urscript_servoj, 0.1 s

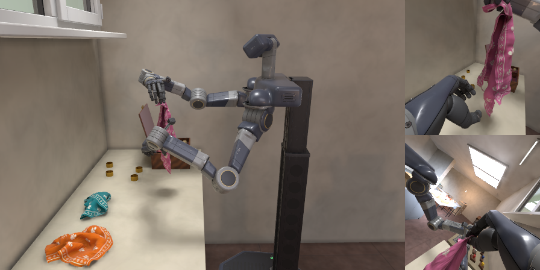R joints -9 94 -35 22 119 -102 -70, 508 120 1278, -32 55 -77, -39 66 64, 0, tips 13 41 125, 21 49 125, 6 52 126, -13 47 122, -28 49 109. L joints 54 52 -47 84 93 -86 -7, 507 195 1064, -21 -62 -76, -85 50 -17, 37, tips 15 -21 124, 21 -73 125, 4 -73 125, -12 -74 121, -28 -76 109. Torso joints 614. Base. Camera 164 1476 1542, 11 -95 -29, -99 -12 0
servoj([-0.1501, 1.6457, -0.6127, 0.3792, 2.0752, -1.7887, -1.2288]) # right
rq_move(255) # right
set_thumb([0.013, 0.041, 0.125]) # right
set_index([0.021, 0.049, 0.125]) # right
set_middle([0.006, 0.052, 0.126]) # right
set_ring([-0.013, 0.047, 0.122]) # right
set_little([-0.028, 0.049, 0.109]) # right
servoj([0.9478, 0.9098, -0.8137, 1.4634, 1.6215, -1.4963, -0.1240]) # left
rq_move(156) # left
set_thumb([0.015, -0.021, 0.124]) # left
set_index([0.021, -0.073, 0.125]) # left
set_middle([0.004, -0.073, 0.125]) # left
set_ring([-0.012, -0.074, 0.121]) # left
set_little([-0.028, -0.076, 0.109]) # left
set_torso([0.614])
set_base([0.000, 0.000, 0.0000])

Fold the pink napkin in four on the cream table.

servoj([-0.1507, 1.6467, -0.6128, 0.3774, 2.0751, -1.7892, -1.2295]) # right
set_thumb([0.020, 0.083, 0.100]) # right
set_index([0.018, 0.026, 0.113]) # right
set_middle([0.005, 0.038, 0.119]) # right
set_ring([-0.013, 0.046, 0.122]) # right
set_little([-0.027, 0.049, 0.109]) # right
servoj([0.9964, 0.8438, -0.8441, 1.5892, 1.5529, -1.4454, -0.0270]) # left
rq_move(155) # left
set_ring([-0.012, -0.075, 0.121]) # left
set_base([0.000, 0.000, 0.0004])
